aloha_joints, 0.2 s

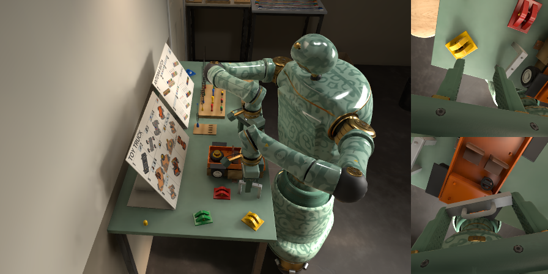R joints 107 13 -78 115 -125 125 45, 372 -2 184, 0 0 -100, 26 -97 0, 83. L joints 122 46 -100 111 139 -108 79, 476 201 173, -1 -1 -100, -33 -95 1, 41. Torso joints 230. Base. Camera 859 813 1017, -26 -70 -66, -94 35 0
[2.131, 0.811, -1.747, 1.945, 2.422, -1.883, 1.380, 0.37, 1.869, 0.224, -1.354, 2.012, -2.175, 2.181, 0.783, 0.76, 0.230, 0.000, 0.000, 0.000]

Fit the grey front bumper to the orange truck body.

[2.133, 0.812, -1.746, 1.946, 2.425, -1.884, 1.381, 0.37, 1.791, 0.115, -1.311, 2.054, -2.264, 2.259, 1.199, 0.67, 0.229, 0.000, 0.000, 0.000]
